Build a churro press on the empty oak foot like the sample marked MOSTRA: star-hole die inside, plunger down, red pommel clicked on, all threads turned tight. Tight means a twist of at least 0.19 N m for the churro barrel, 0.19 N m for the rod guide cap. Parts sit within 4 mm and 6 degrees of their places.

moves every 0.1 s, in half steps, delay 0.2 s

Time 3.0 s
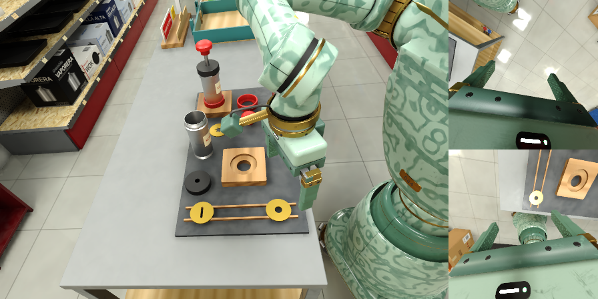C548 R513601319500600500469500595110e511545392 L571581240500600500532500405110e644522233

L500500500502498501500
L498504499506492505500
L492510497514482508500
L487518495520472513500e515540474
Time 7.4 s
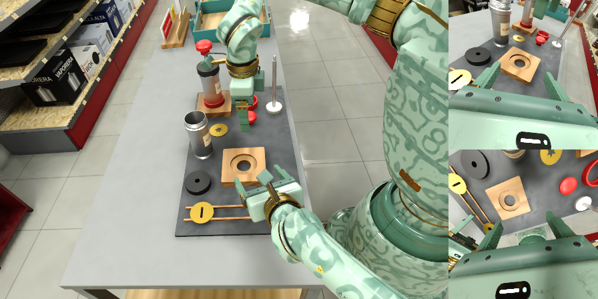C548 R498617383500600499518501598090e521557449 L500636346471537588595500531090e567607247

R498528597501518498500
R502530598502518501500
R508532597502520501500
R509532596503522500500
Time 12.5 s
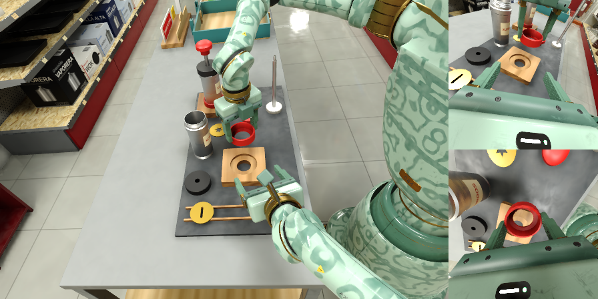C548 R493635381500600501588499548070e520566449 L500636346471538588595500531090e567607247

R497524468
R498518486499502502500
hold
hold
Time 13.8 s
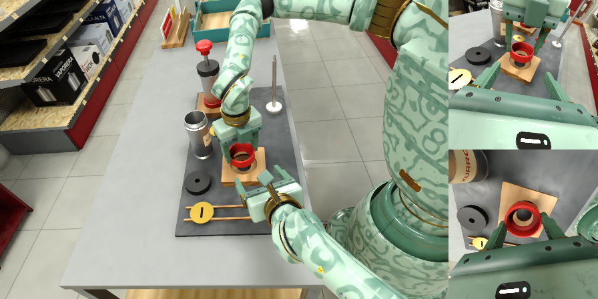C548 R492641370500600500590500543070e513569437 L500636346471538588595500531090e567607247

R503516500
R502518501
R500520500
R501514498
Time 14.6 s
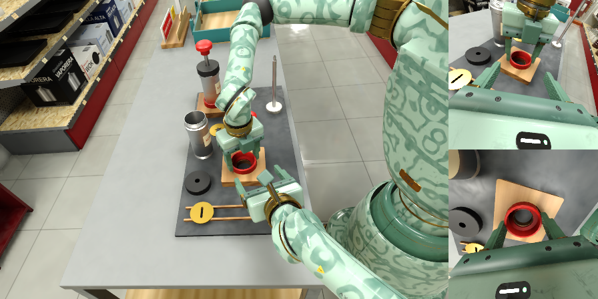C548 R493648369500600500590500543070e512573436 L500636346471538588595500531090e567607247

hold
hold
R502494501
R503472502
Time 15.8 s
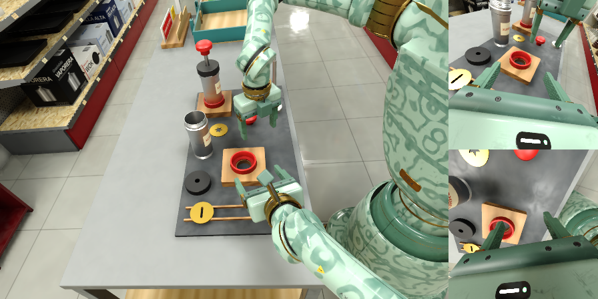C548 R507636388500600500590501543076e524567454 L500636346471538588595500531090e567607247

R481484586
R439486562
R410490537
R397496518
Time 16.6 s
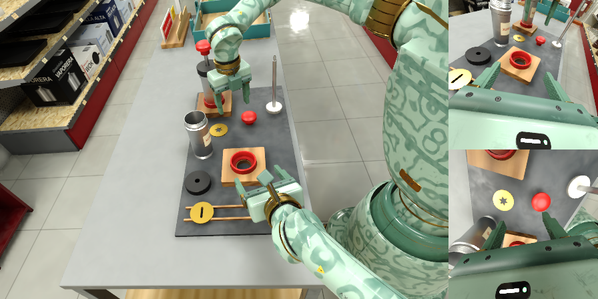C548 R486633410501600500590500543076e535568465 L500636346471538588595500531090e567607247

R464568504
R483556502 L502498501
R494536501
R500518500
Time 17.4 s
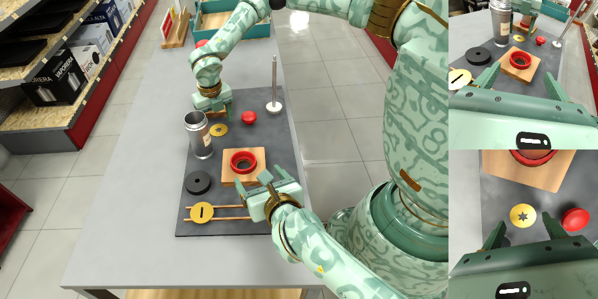C548 R474649411500600500590500543076e526572457 L500636346471538588595500531090e567607247

R500512500
R500526500
R501528498
R501522498
R501512498
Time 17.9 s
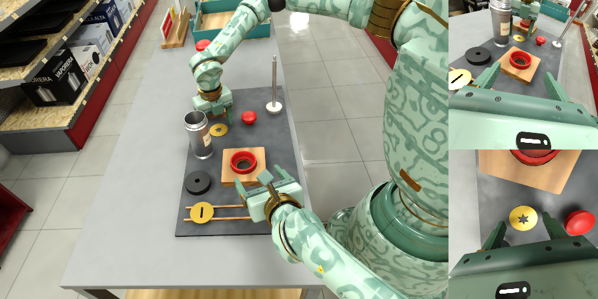C548 R474653411500600500590500543076e525573456 L500636346471538588595500531090e567607247

hold
R500502500500500500471
hold
hold
hold
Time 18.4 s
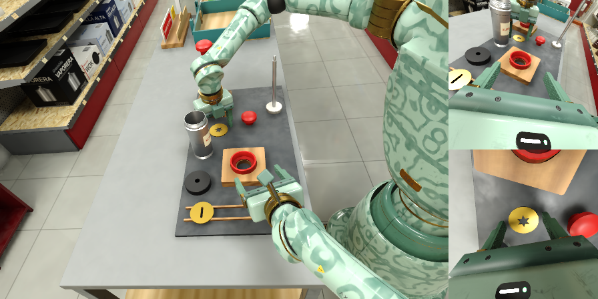C548 R474655411500600500590500543075e525574455 L500636346471538588595500531090e567607247

R502502501
hold
R502486501
R502458501
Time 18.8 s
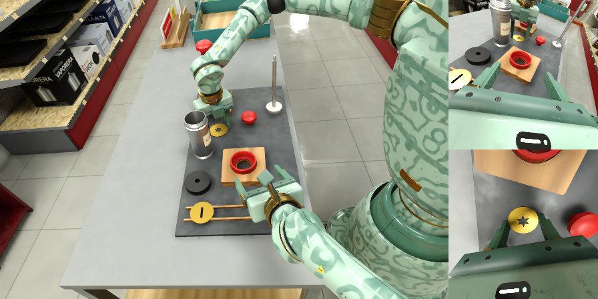C548 R474655411500600500590500543059e525574455 L500636346471538588595500531090e567607247

R501426498
R505402497
R507390495
R512388491
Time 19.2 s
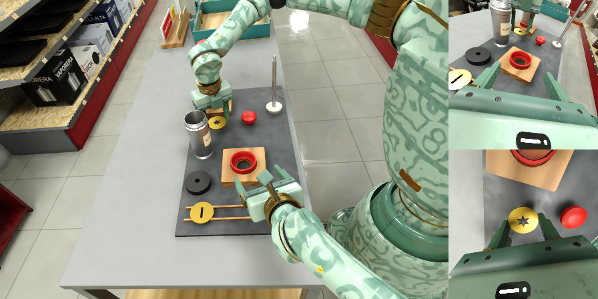C548 R474644411499600500590500543059e526571457 L500636346471538588595500531090e567607247

R524398483e509458505
R541410471
R557446456
R568496442
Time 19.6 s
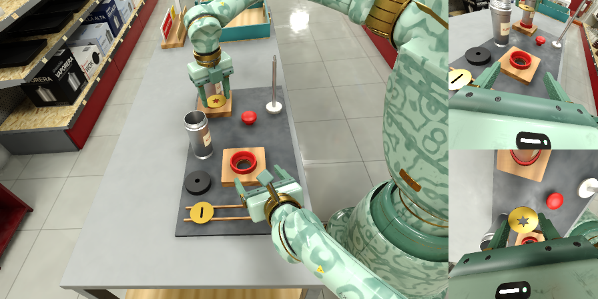C548 R478622408499600500590501543059e529563459 L500636346471538588595500531090e567607247

R563534430
R551550418
R533552409
R514550404
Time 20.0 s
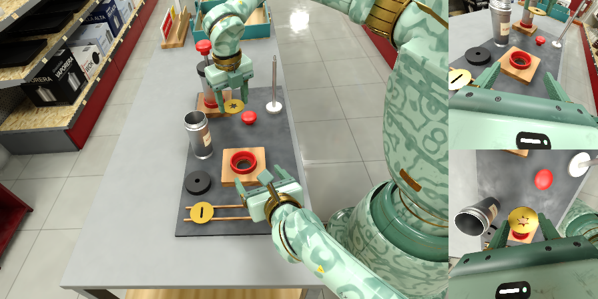C548 R491622395500600501590500543059e528561458 L500636347471538588595500531090e567607247

R500552409
R498554422
R499550446
R499540472
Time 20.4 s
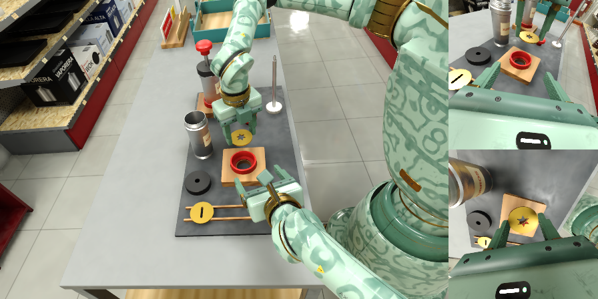C548 R493634376500600501590499543059e517565444 L500636346471538588595500531090e567607247

R499526489
hold
R501500498
R503498500
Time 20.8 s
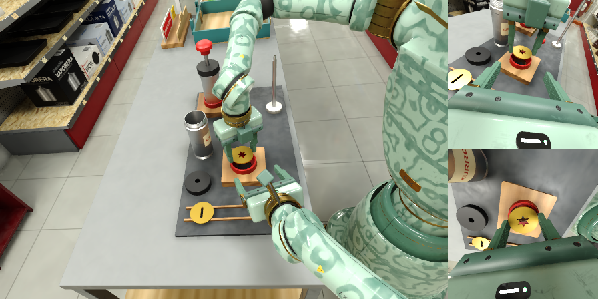C548 R492641370500600500590500543059e513569437 L500636346471538588595500531090e567607247

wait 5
R502498501
hold
hold
hold
R503504500
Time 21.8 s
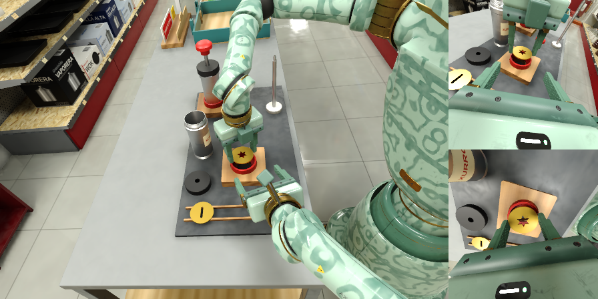C548 R493641370500600500590500543059e513570437 L500636346471538588595500531090e567607247

R502510497
R502512497
R503512500
R502510501
R500510500
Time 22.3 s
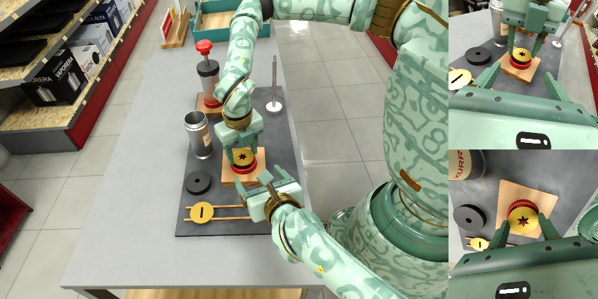C548 R493643370500600500590500543059e513570437 L500636346471538588595500531090e567607247

hold
R502502501500500500513
hold
hold
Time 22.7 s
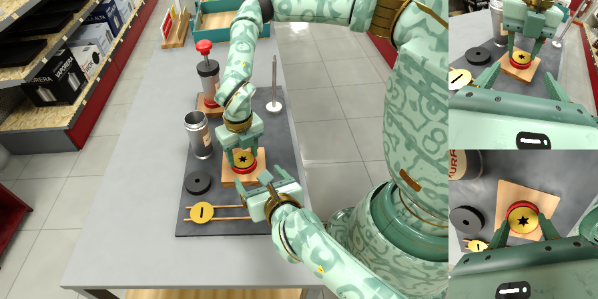C548 R493645369500600500590500543059e513572436 L500636346471538588595500531090e567607247

hold
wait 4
R496472502500490500512
R489444507500480500500
R478428516500472500500
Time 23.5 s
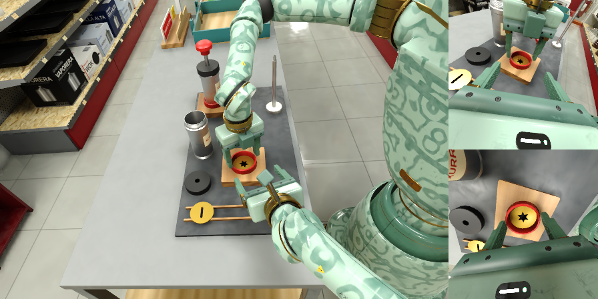C548 R493645370500600500590500543072e513572437 L500636346471538588595500531090e567607247

R464426523500466500500
R454432530500464500500
R447440535500464500500
R442444538500464500500
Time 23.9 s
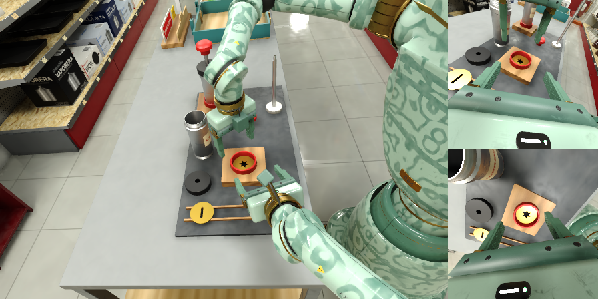C548 R488632373500600500580500560084e514564439 L500636346471538588595500531090e567607247

R438446540500462500500
R441454540500462500500
R444462535502464501500
R453474531502468501500
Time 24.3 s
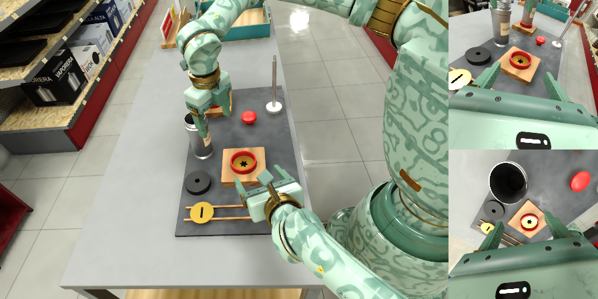C548 R476619381500600499560500580084e516558441 L500636346471538588595500531090e567607247

R458486528502472501500
R471500521502478501500
R485510509500486500500
R496510502
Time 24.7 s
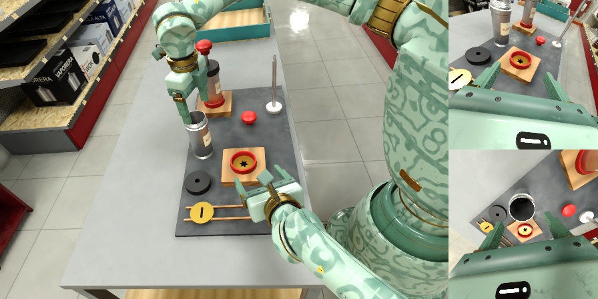C548 R465613388500600500539500592084e516555439 L500636346471538588595500531090e567607247

hold
hold
hold
hold
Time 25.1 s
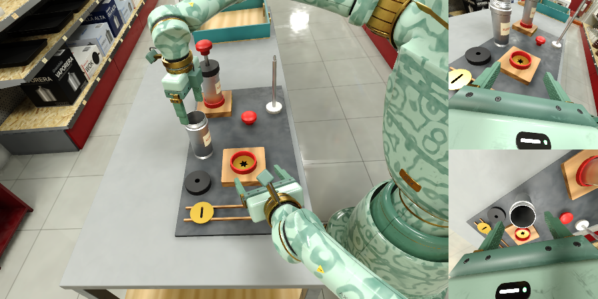C548 R463615389500600500533500594084e515555438 L500636346471538588595500531090e567607247

R503520500
R503544500
R501556498
R501554498
R503544500
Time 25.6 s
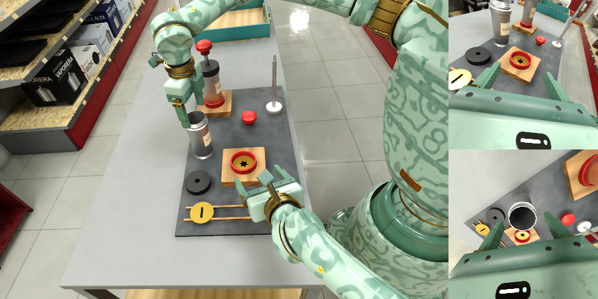C548 R463620389500600500534500594084e515558439 L500636346471538588595500531090e567607247

R503530500
R503516500
hold
hold
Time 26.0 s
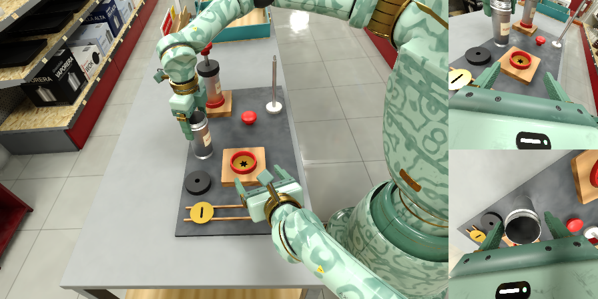C548 R463630389500600500534500594084e514562438 L500636346471538588595500531090e567607247

hold
R500498500500500500469
hold
hold
hold
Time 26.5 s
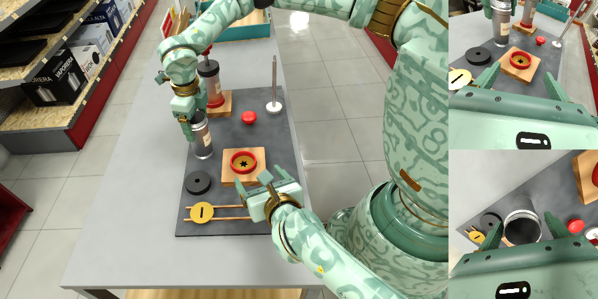C548 R463630389500600500534500594079e514563438 L500636346471538588595500531090e567607247

R503488500500496500500 L497504510
R505468497500492500500 L489516530
R516454490499486502500 L483526548
R530452481499476502500 L479530552
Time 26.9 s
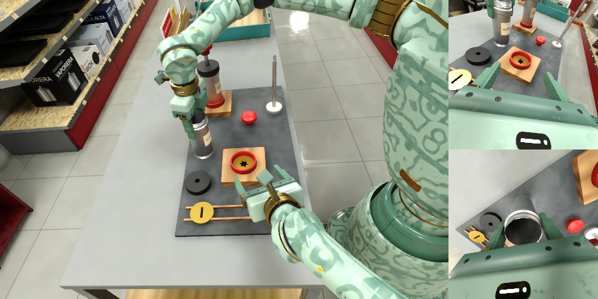C548 R463630389500600500533500595065e514562438 L500637347471538588595500531090e566607248

R541458474500470500500 L479528552
R543468470501468498500 L481526551
R546474470501466498500e506474499 L483522548
R550476468500466500500 L485520542
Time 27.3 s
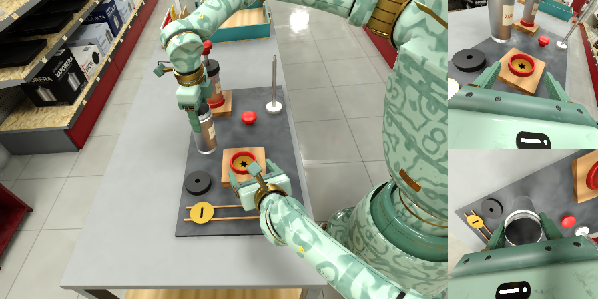C548 R469621385500600500517500599065e516557440 L496643358472537588595500530090e562612259

R553478465500468500500 L487516536
R553482465500468500500 L491510528
R547484469498466499500 L495506519
R542490472498466499500 L498502509
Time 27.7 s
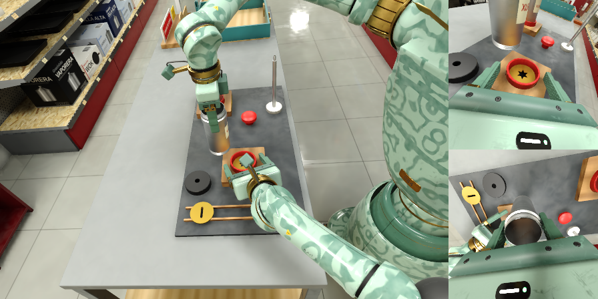C548 R479616378499600500492500600065e516553439 L492648367472538588595500530090e560614270

R538498474501470498500 L499500502500500500469
R537506476501474498500
R528510481500480500500
R516514490498486499500
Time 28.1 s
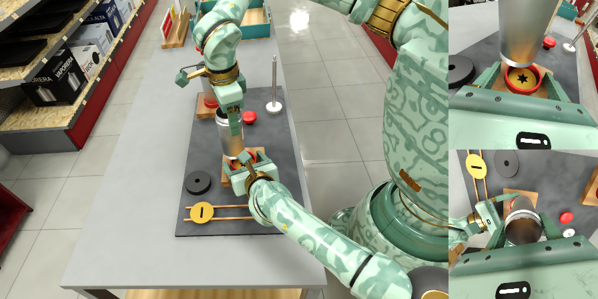C548 R488614372500600500468500595065e516551438 L491649370472538588595500531075e559615273

R507510498498492499500
hold
R502498501
hold
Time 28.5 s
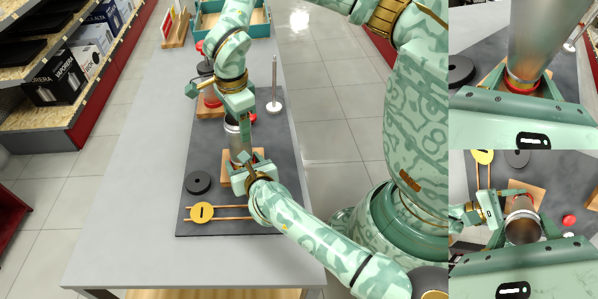C548 R492617369500600500457500590065e515552437 L491649370472538588595500531071e559615273

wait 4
R497498498502500504500
R494498495499500507500
R497496495
R498496499500500503500
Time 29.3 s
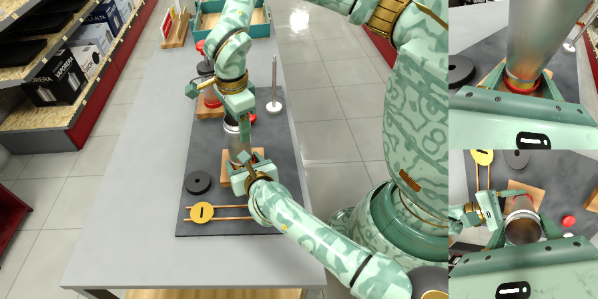C548 R492617369498600500457499590065e515552436 L491649370472538588595500531071e559615273

R500498500
R503498500500500500500
hold
hold
R500498500
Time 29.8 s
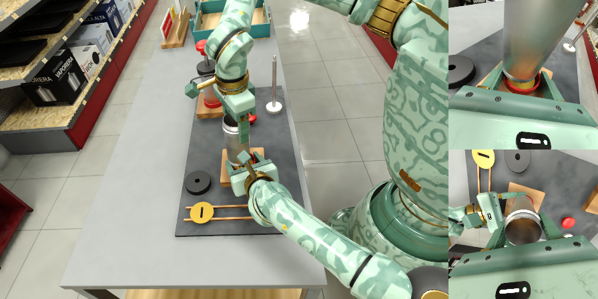C548 R491617368497600500457498590065e515552436 L491649370472538588595500531071e559615273

hold
hold
R500498500499500504500
R497498500498500509500
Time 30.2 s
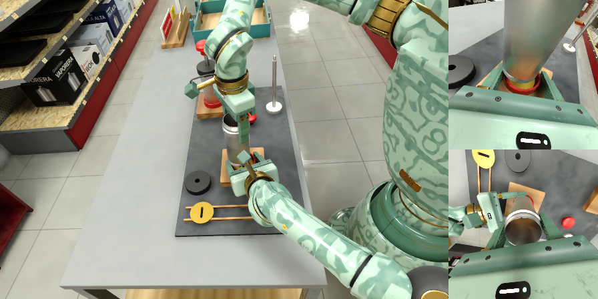C548 R491617368497600500457499590065e515552436 L491649370472538588595500531071e559615273

R497498500497500508500
R497498500498500506500
hold
hold
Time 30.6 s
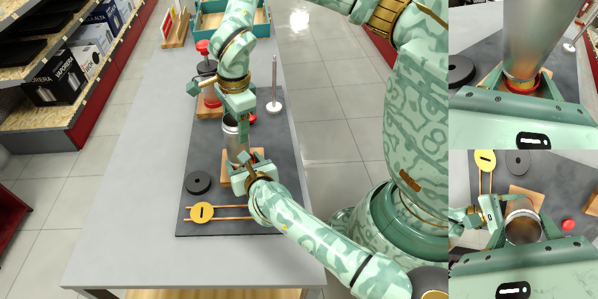C548 R490617368493600498457498590065e516552437 L491649370472538588595500531071e559615273

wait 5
R500498500498500506500
R498496499497500510500
R498496499497500510500
R500498500499500507500
